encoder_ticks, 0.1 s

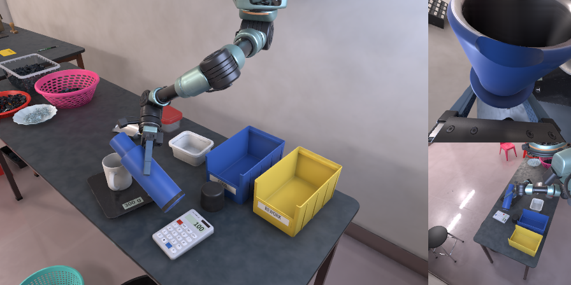R joints 23 92 124 110 -39 -101 114, 377 -350 129, 85 -6 -53, -52 -24 -82, 73. Torso joints 548. Camera 1094 -210 737, -82 6 -57, 7 100 1
2304,3096,3457,3303,1609,896,3348,73,548

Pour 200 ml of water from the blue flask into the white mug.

2306,3097,3456,3304,1607,891,3351,63,548
